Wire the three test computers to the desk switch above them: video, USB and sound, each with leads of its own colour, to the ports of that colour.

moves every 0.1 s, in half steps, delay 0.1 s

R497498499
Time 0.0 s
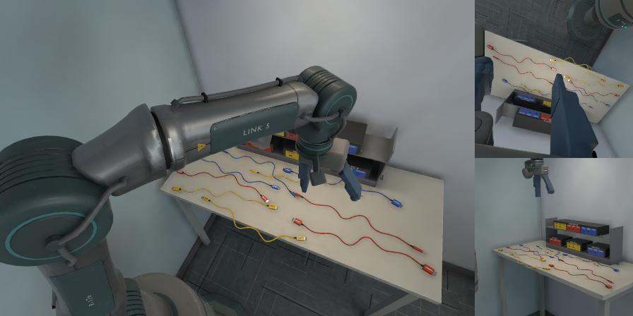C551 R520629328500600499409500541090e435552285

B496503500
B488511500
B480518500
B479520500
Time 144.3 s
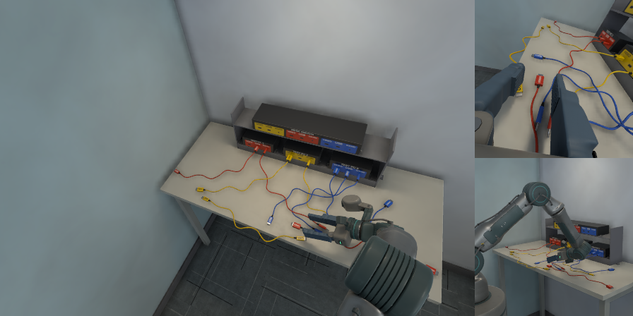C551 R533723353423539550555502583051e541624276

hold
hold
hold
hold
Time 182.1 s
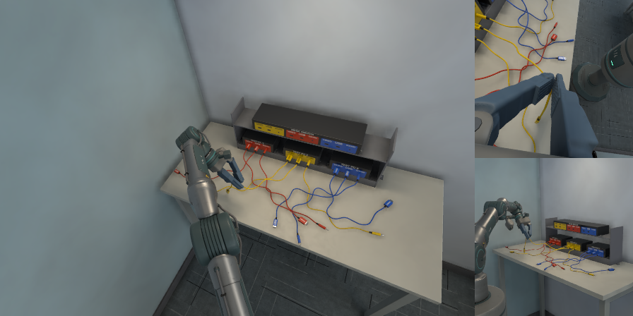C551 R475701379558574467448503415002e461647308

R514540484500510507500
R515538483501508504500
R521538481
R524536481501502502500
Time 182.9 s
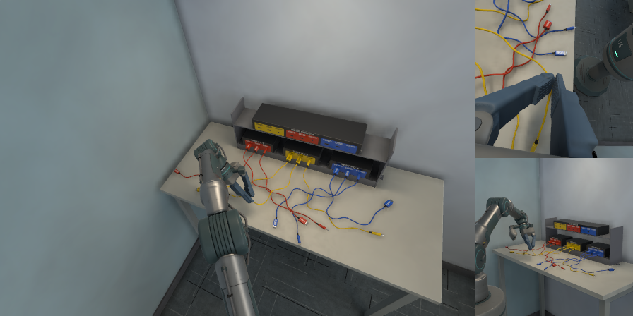C551 R482718373552577463442500419002e467642308

R523534481
R523534481
R522536482
R522534482
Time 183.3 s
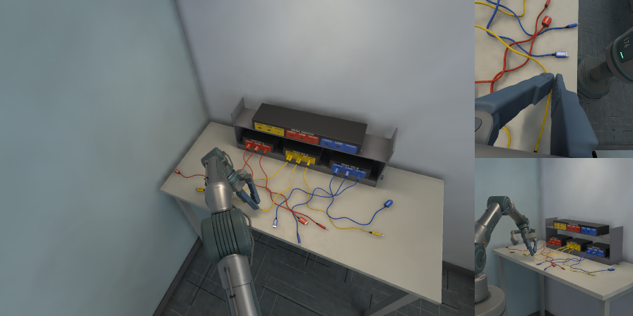C551 R487726370552577463442500419002e469640307

R518528487
R513520491
R507510493
hold
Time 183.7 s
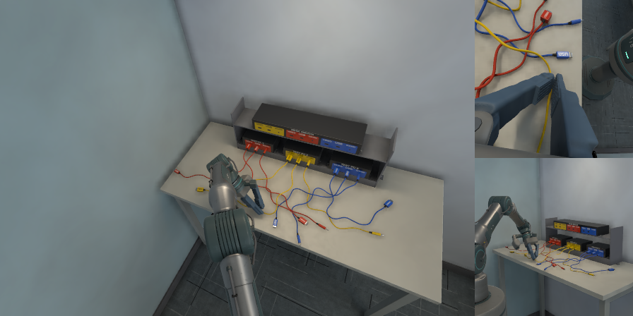C551 R490732368552577463442500418002e471640307

hold
hold
R500498497500502500518
hold
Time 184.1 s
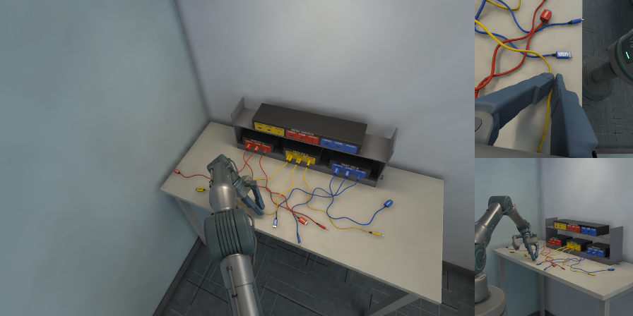C551 R490732367552577463442500419002e471639307

R502498499500500500500
hold
R500496497
hold
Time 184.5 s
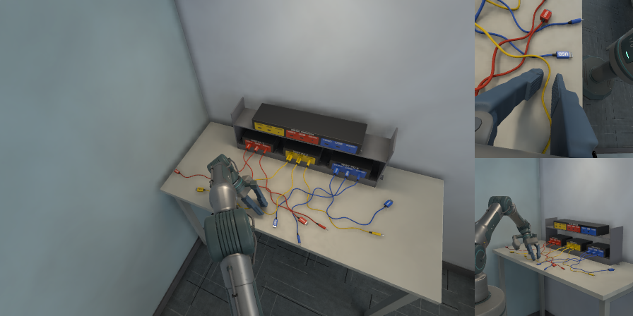C551 R491732368552577463442500419020e471640307

R499494498
R493486500503496500500
R486476505506492501500
R481462511510482503500
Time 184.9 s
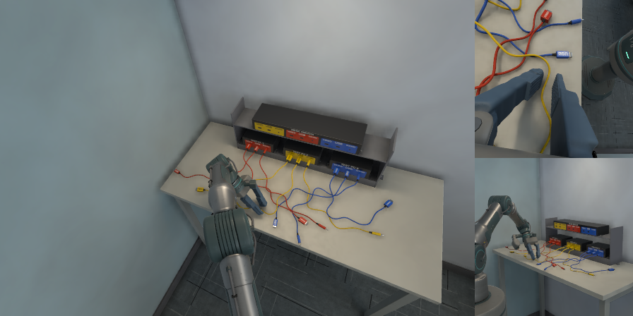C551 R489731368553577464443501418020e470639307

R481456515511472505500
R486460511510464505500
R492472509507462505503
R496478506506462504500
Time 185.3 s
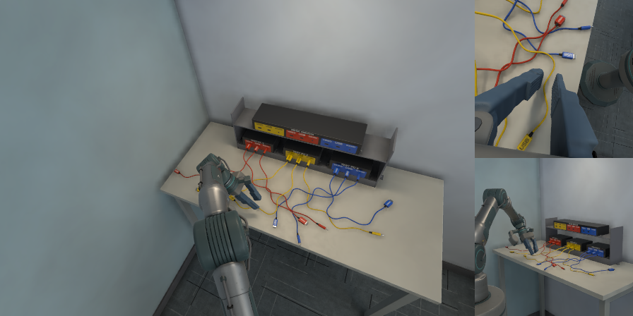C551 R486724371556581481461505408020e468630300

R498482505505462502500
R497482503505460502500
R497484505503460503500
R499484504503460504500
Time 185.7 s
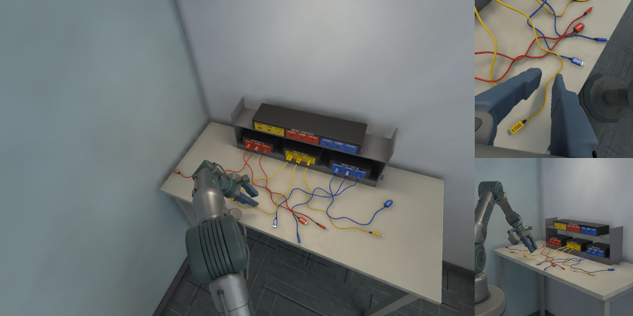C551 R485720373557582500489508401023e468620293

R499486504504462501500
R498486502504462502500
R498486502504462502503
R498486502502460502500
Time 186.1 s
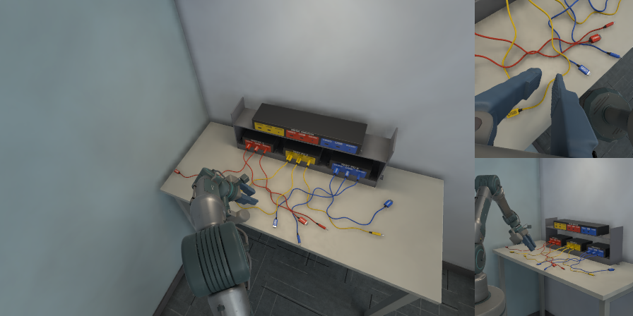C551 R485718374554583517517510402023e469613286

R498486502502460500500
R498486502504460501500
R498486501504462501500
R497486501504462501500
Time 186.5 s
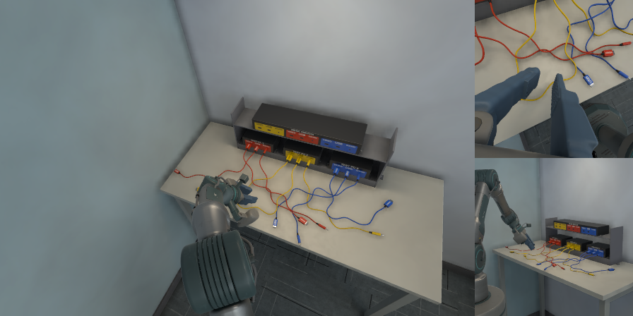C551 R484716375546582533544512411026e472607279

R497486503504462502500
R496486503504460500503
R497486501504460500500
R496486499504462501500
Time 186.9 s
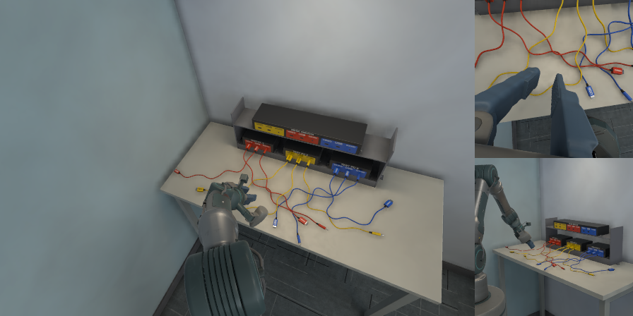C551 R483714376534581547567514427026e475602272

R494486501506462499500
R494486500507462498500
R496486501507460499500
R496484501507460499500
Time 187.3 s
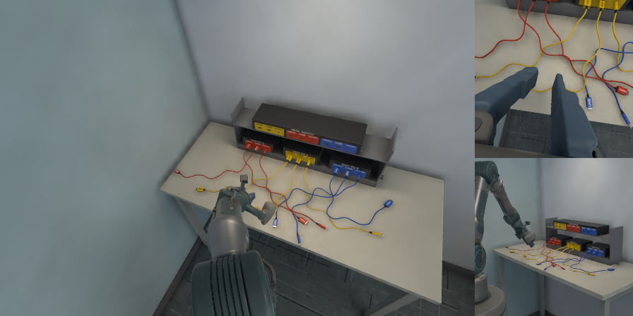C551 R482711376520579558585515449029e479598267

R496486501507462500503
R493484500509462499500
R494484501509462500504
R496484500511462500500
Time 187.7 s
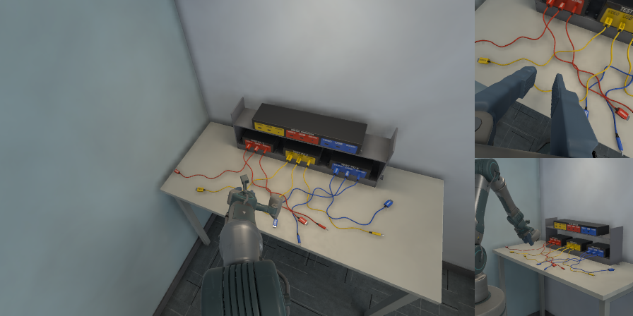C551 R481708377503576565596516476033e483596264

R494486500510462498500
R494484500512462499500
R494484499512466497500
R498490498508478499500
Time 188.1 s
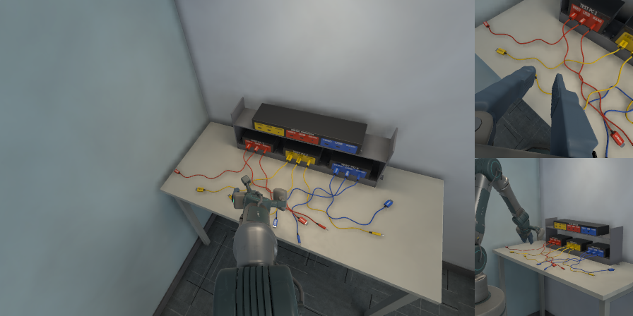C551 R479706378486571569599516504033e487595262

R498494498
hold
hold
R498494498506486500503
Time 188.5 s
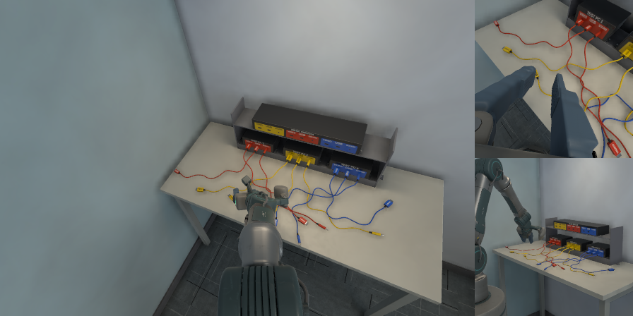C551 R479705378481570569598515511033e488595262

R496488500510470500500
R496486500514462498500
R494486500514462499504
R492490499514464500500
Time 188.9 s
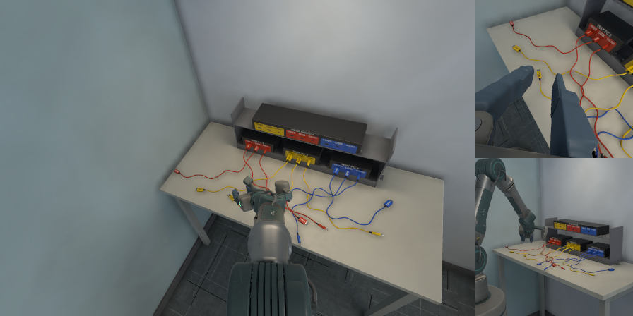C551 R478704378468565569594512532037e491596263

R492490498515464499500
R492492498515462500500
R493496497515462501500
R494500499515464501500
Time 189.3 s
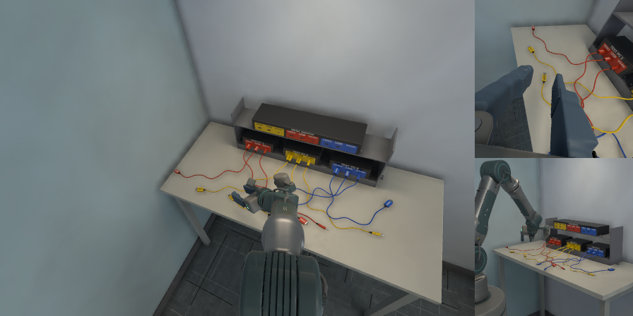C551 R476702378450559564582508557037e495598267

R492502498515466502503
R494502498513470502500
R497504497512476502500
R497502497509484503500
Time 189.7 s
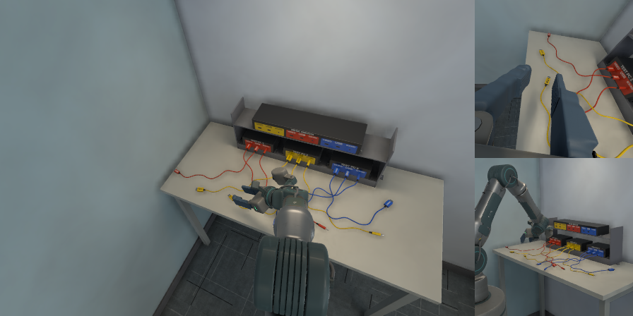C551 R475704378436552556566502575040e500603274

R497498497506490503500
hold
R500498497500498500500
hold
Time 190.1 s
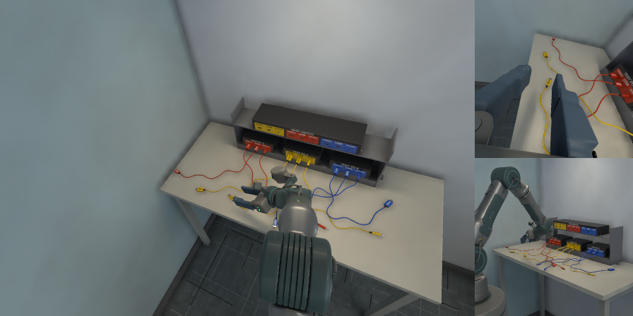C551 R475704378432550553561500579040e501605277

hold
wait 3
R497508502502504503500
R492522509507508505507
R487546518510512510500
